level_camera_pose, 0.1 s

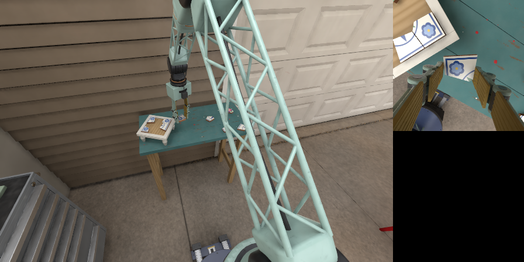R -98 662 820, 0 100 1, 78 0 63, 60. Camera 800, 0 69 72, 100 0 0
R476665455500600501578500563060

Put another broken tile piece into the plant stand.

R471664452500600500554500584051
